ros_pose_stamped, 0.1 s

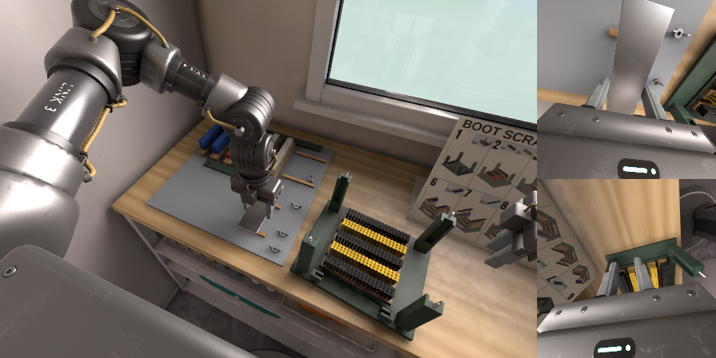R 472 -281 186, 0 6 -100, -98 19 1, 28. L 460 197 79, 0 -3 -100, -5 -100 3, 55. Base. Camera 123 29 632, 61 25 -76, 38 -93 0
right_pose: {position: {x: 0.4719, y: -0.2813, z: 0.1857}, orientation: {x: -0.635, y: 0.772, z: 0.021, w: 0.018}}
right_gripper: {position: 0.0280}
left_pose: {position: {x: 0.4599, y: 0.1967, z: 0.0788}, orientation: {x: 1.000, y: -0.026, z: -0.001, w: 0.014}}
left_gripper: {position: 0.0546}
base: {forward: 0.0000, left: 0.0000, turn_left: 0.000}

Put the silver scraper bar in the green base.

right_pose: {position: {x: 0.4825, y: -0.2390, z: 0.2165}, orientation: {x: -0.741, y: 0.668, z: 0.041, w: 0.048}}
left_pose: {position: {x: 0.4640, y: 0.1730, z: 0.1255}, orientation: {x: 0.996, y: -0.022, z: 0.001, w: 0.085}}
left_gripper: {position: 0.0446}
